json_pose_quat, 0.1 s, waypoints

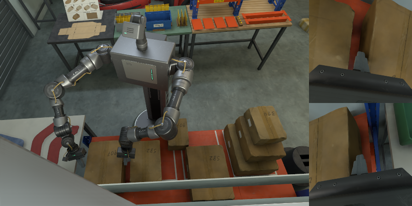R 696 -246 112, 43 39 -81, 45 -87 -19, 0. L 600 21 116, 44 -5 -89, 26 -95 18, 0. Base. Camera 823 361 1318, -50 -21 -84, -30 95 -6
{"right": {"position": [0.696, -0.246, 0.112], "rotation": [0.156, -0.931, -0.196, -0.265], "gripper": 0.000}, "left": {"position": [0.600, 0.021, 0.116], "rotation": [0.061, 0.962, 0.148, 0.222], "gripper": 0.000}, "base": [0.000, 0.000, 0.000]}

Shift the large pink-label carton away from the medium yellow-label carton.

{"right": {"position": [0.690, -0.230, 0.106], "rotation": [0.156, -0.930, -0.194, -0.271]}, "left": {"position": [0.605, 0.006, 0.107], "rotation": [0.070, 0.958, 0.144, 0.239]}, "base": [0.000, 0.000, 0.001]}
